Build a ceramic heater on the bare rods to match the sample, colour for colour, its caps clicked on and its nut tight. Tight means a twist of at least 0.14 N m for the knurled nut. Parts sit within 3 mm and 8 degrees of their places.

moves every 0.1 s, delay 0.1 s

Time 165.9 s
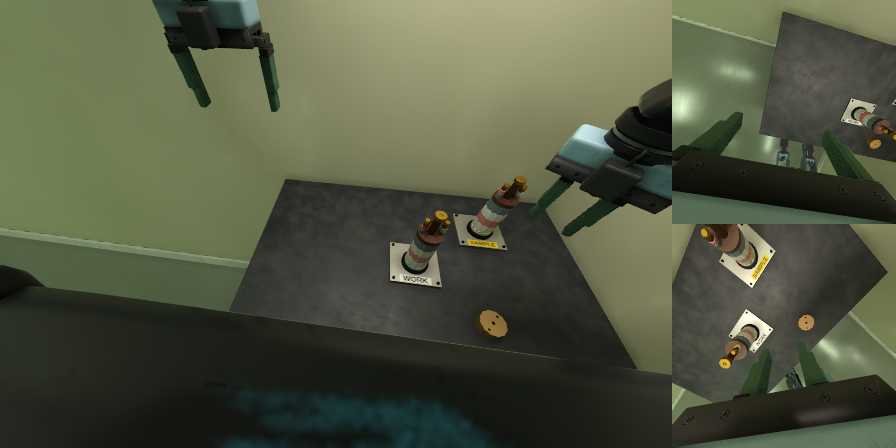C552 R583568306500600500568500427036e636536254 L460544347500600499599500486110e402502299

hold
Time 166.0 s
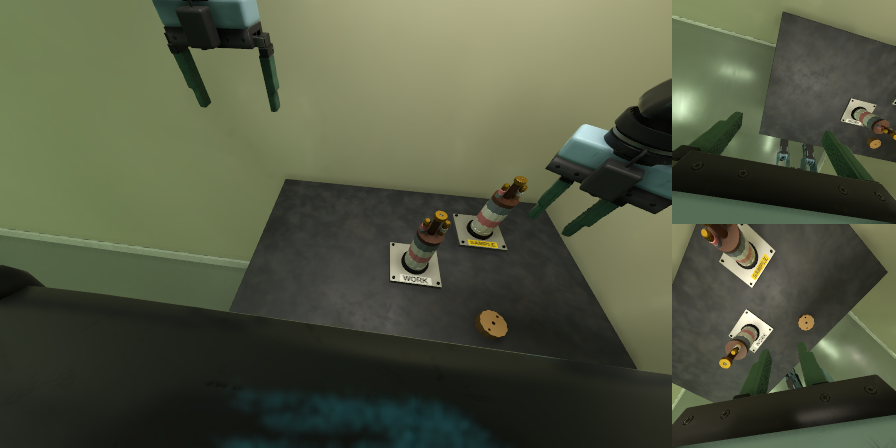C552 R583568306500600500568500427036e636536254 L460544347500600499599500486110e402502299

done
